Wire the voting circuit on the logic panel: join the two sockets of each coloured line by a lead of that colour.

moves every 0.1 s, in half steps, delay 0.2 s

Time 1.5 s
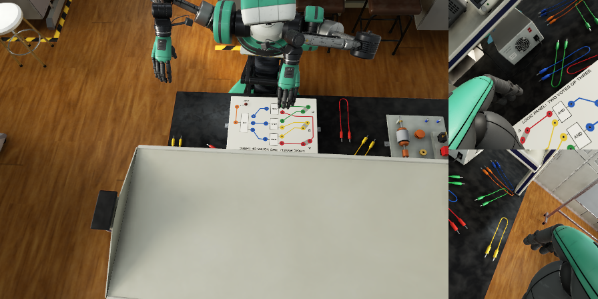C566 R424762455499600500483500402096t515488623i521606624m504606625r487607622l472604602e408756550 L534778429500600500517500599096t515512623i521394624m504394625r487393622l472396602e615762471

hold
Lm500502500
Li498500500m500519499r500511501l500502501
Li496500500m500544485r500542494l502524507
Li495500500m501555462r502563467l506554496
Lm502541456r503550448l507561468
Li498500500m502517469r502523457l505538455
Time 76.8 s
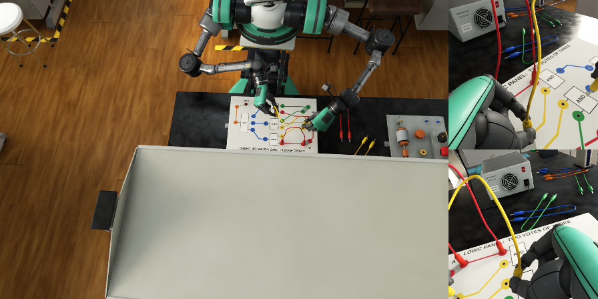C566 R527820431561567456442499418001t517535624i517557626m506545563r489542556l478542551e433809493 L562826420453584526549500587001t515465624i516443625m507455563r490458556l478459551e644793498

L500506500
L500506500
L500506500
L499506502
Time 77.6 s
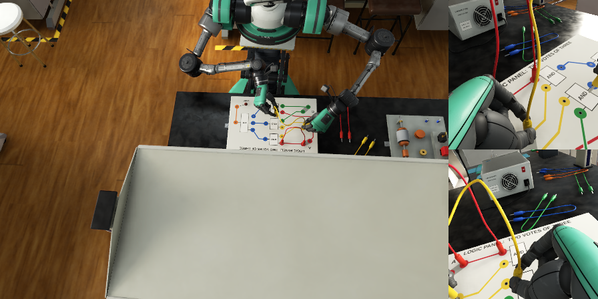C566 R527820431561567456442499418001t517535624i517557626m506545563r489542556l478542551e433809493 L562829420454585526549500587001t516465624i516443625m507455563r490458556l478459551e644793498

hold
hold
L500506500t503474489i505525488
Lt505465483i507534481
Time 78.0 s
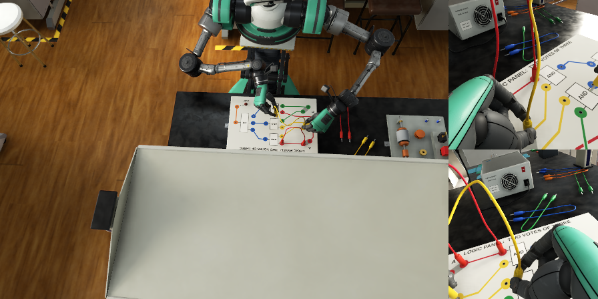C566 R527820431561567456442499418001t516535624i516557625m506545563r489542556l478542551e433809493 L562829420454585526549501587001t516465624i516443625m507455563r490458556l478459551e644793498

Lt505465482r500499500
Li507534480
L499508502
L500512503i507535480
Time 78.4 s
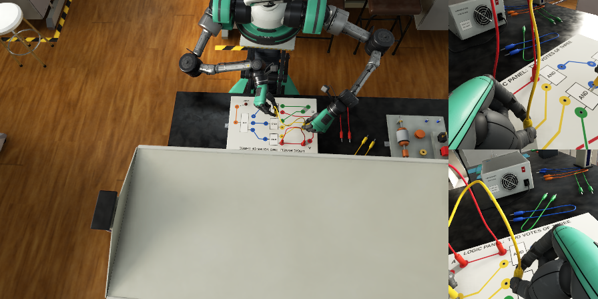C566 R527820431561567456442499418001t516535624i516557625m506545563r489542556l478542551e433809493 L562829420454585526549501587000t516464624i516444625m507455563r490457556l478459551e644793498

L502514501
L500514500
L500512500
L502514501
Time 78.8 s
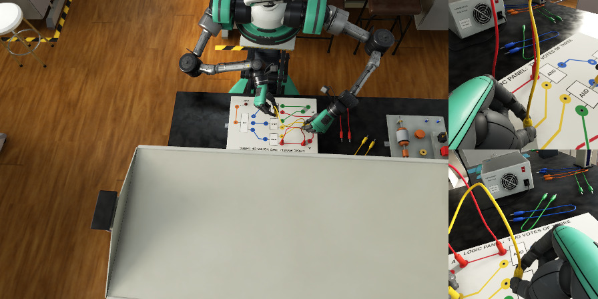C566 R527820431561567456442499418001t516535624i516557625m506545563r489542556l478542551e433809493 L563831420454585526549501587000t517464624i516443625m507455563r490457556l478459551e644794498

R500500500 L502516501
L502520501
L502522501t502467483
L500524503
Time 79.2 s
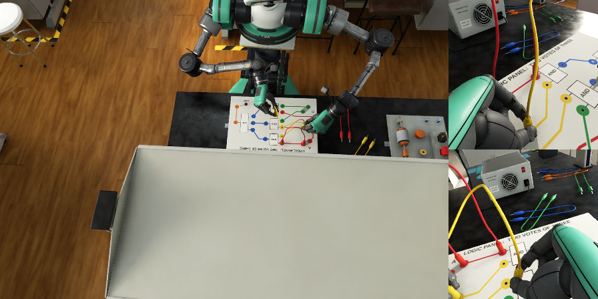C566 R527820432561566456442499418001t516535624i516557625m506545563r489542556l478542551e433809493 L563831420453585525549501587000t518464624i516443625m507455563r490457556l478459551e644794498

L502528501
L502530501
hold
L500526503
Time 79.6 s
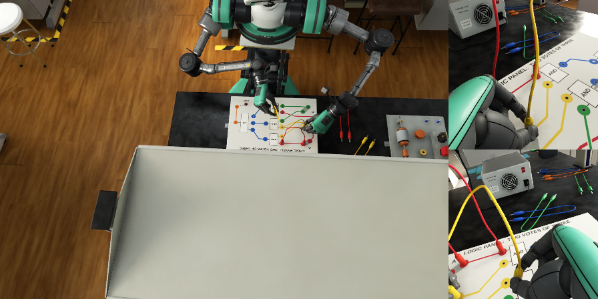C566 R527820432561566456442499418001t516535624i516557625m506545563r489542556l478542551e433809493 L563832419453585525549502587000t521464624i516444625m507455563r490457556l478459551e643794498

hold
hold
L499510504t497472487i505529485r500500499
L498496506t497481492i503520491
R501500498 L498494503t499493498i501508497r500500499
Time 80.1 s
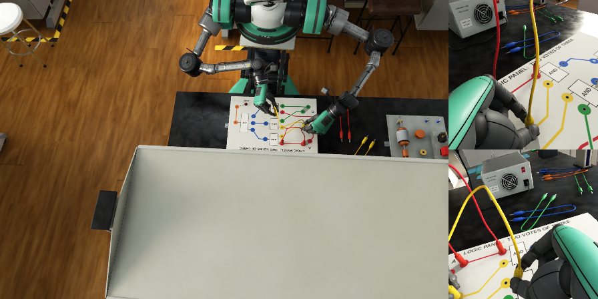C566 R527820432561566456442499418001t516535624i516557625m506545563r489542556l478542551e433809493 L563832419453585525549502587000t522464624i516444625m507455563r490457556l478459551e643794498

Lt501500500i498500500r500500501
Lt502501500i495499499
Lt502501499i499499499
Lt501502499i499499499
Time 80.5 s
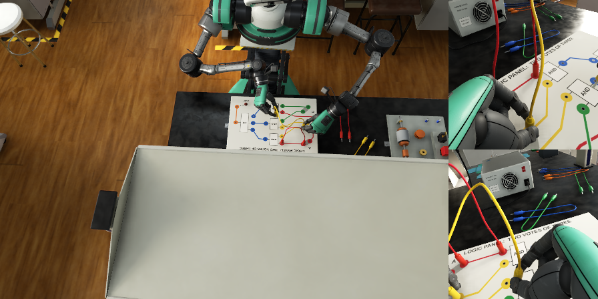C566 R527820431561567457442499418001t516535624i516557625m506545563r489542556l478542551e433809493 L563832420454585526549500587002t520465624i518442626m507455563r490457556l478459551e644794498

Rt500515494 Lt499504500i498496500m500500502r500500501l500501501
Lt496505501i498495500m500500504r500500503l501502503
Lt495503501m500501504r500502506l501502505
L499498502t496501501i500499500m499501507r500501504
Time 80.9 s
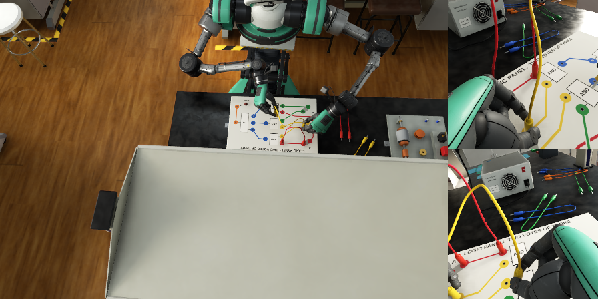C566 R527820431561567456442499418001t516535624i516557625m506545563r489542556l478542551e433809493 L563832420454585526549500587006t521468623i516439625m507455563r490457557l478459551e644794498

L499494502t497500500r500500503
L502482501m500499504r500500502l500500502
L502474501t499497500i500502500m500500504r500501504l500500504
L502476501t499495500i500505500l500500503
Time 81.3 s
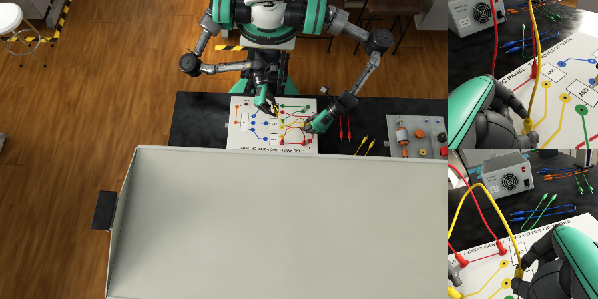C566 R527820431561567456442499418001t515535624i516557625m506545563r489542556l478542551e433809493 L562831420454585526549500587010t516471624i515436625m506456571r490458562l479461556e644794498

L502486501r500501502
Lt500495500i501505500
Lt500496500i501505500
Lt500496500i501505500
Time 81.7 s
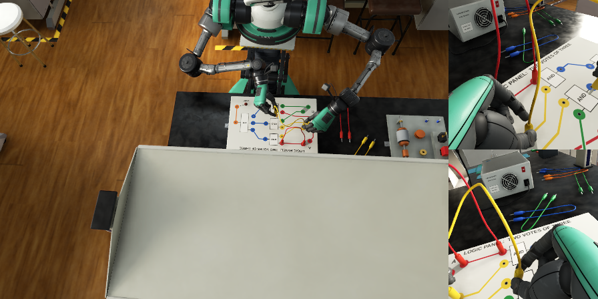C566 R527820431561567456442499418001t515535624i516557625m506545563r489542556l478542551e433809493 L563827420454585526549500587004t515467624i515440625m506457574r490459566l478461559e644793498

Lt500496500i500505500
L500502500t500496500i499500500
L500504500t500499499i500502499
L499508502t500494498i501508498m500500499r500500499l500500499
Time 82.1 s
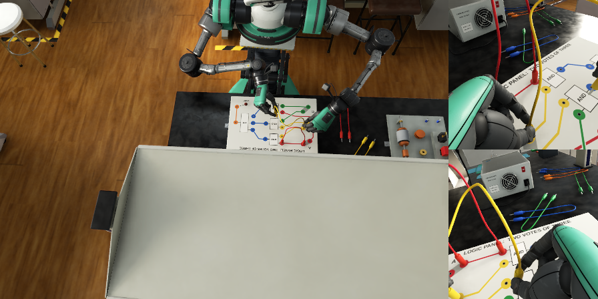C566 R527820431561567456442499418001t515535624i516557625m506545563r489542556l478542551e433809493 L563827420454585526549500587000t515463625i516444626m506457574r490460566l478461560e644793498

L500512500t501490496i502513496m500500497r500500497l501500497
L500516500t501488496i503514495
L502520501i502513495m500500497r500500497l501499497
L500524503m500500497r500500497l501499497
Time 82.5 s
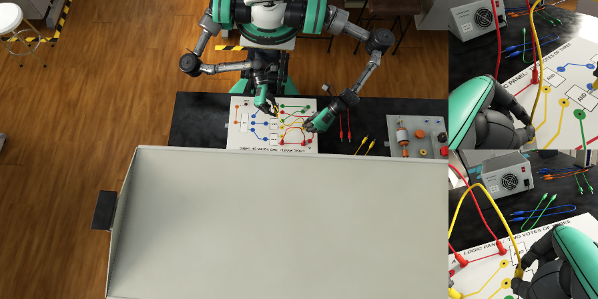C566 R527820431561567456442499418001t515535624i516557625m506545563r489542556l478542551e433809493 L563827420454585526549501587000t516462624i516446626m506456573r490460565l479461558e644793498

L500528503m500500497
L500532503t499492498i502508497m500500497r500500497l500500498
L500536503
L500540503i501507498m500500497r500499498l500499499
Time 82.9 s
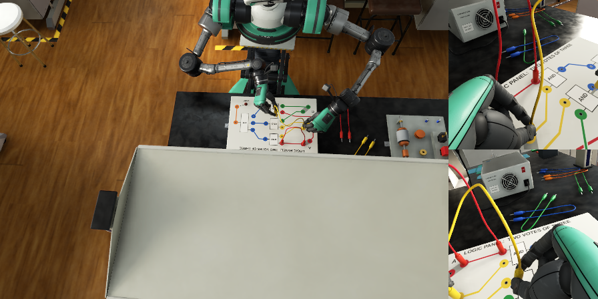C566 R527820432561566456442499418001t515535624i516557625m506545563r489542556l478542551e433809493 L563828420453585525549502587000t517462624i516447626m506456569r490460561l479460555e644793498

L498536503
hold
Lm500500501r499499501l500500501
hold
